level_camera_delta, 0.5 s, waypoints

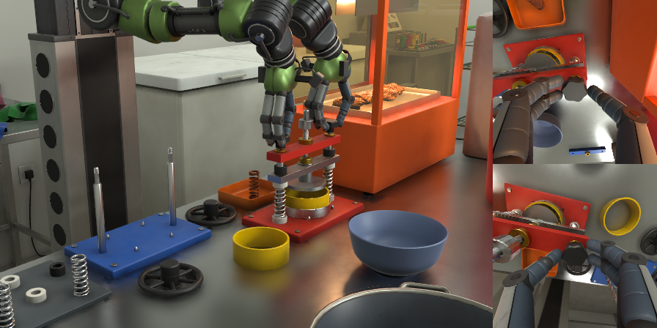R 66 290 1148, 0 100 -1, -41 -1 -91, 33, tips 0 -26 146, 12 24 147, -12 25 147. L 179 290 1275, 0 100 -1, 81 0 58, 33, tips 0 26 146, 12 -24 147, -12 -24 147. Base. Camera 488, 0 29 96, 100 0 0

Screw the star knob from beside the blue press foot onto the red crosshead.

R500499501501503500481t500511496i500491498m500492498 L500499500501503501480t500487496i500510497m500509497 B500500500
